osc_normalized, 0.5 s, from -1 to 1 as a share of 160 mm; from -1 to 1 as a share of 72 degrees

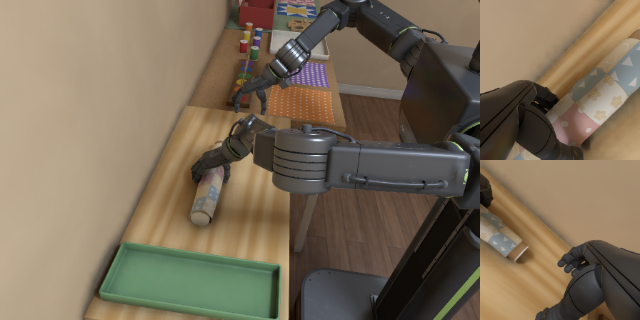R 501 -234 123, 0 0 -100, 100 0 0, 65, tips 12 0 105, 18 78 105, 3 78 105, -10 79 102, -23 80 90. L 570 -25 22, 0 1 -100, -100 5 0, 60, tips 13 -5 104, 18 -77 105, 3 -78 105, -11 -79 102, -23 -80 90. Base. Camera 444 664 661, 6 -77 -63, -99 -14 7

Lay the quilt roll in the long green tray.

[0.000, 0.000, 0.000, 0.000, 0.000, 0.000, -0.63, 0.000, 0.000, 0.000, 0.000, 0.000, 0.000, 0.000, 0.000, 0.000, 0.000, 0.000, 0.000, 0.000, 0.000, 0.000, 0.000, 0.000, -0.002, 0.000, 0.000, 0.000, -0.03, 0.002, -0.059, 0.000, 0.000, 0.067, 0.000, 0.000, 0.079, 0.000, 0.000, 0.083, 0.000, 0.001, 0.071, 0.012, 0.000, 0.000, 0.000]
